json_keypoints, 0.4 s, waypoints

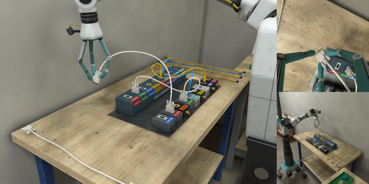R 633 -39 195, -1 -7 -100, -11 -99 7, 34, tips 0 -30 200, 20 5 199, -20 5 199. Base. Camera -22 609 532, 53 -74 -41, -82 -58 0
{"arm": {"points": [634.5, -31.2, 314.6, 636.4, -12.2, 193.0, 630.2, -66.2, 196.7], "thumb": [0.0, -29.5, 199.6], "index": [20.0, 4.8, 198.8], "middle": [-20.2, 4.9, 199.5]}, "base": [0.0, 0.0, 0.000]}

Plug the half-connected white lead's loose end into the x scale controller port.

{"arm": {"points": [588.2, -59.7, 303.6, 586.5, -99.5, 188.8, 586.0, -134.1, 207.5], "index": [-2.9, 2.4, 192.4], "middle": [2.8, 1.5, 193.1]}, "base": [0.1, -0.1, 0.000]}
